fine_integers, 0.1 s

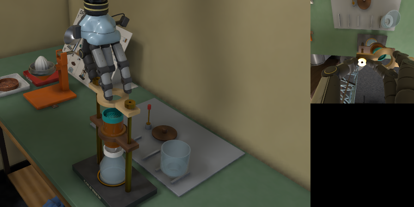R 521 67 333, -1 1 -100, 46 -89 -1, 20, tips 0 -23 176, 30 94 176, 0 20 177, -30 95 176. Base. Camera 448 -808 771, 23 83 -51, 97 -23 6
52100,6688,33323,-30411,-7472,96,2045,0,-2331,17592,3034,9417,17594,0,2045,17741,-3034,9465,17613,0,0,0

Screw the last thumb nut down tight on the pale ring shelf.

51984,6644,33308,-31391,191,127,594,0,-1601,17269,3034,9423,17588,0,965,17339,-3034,9463,17611,4,-1,0
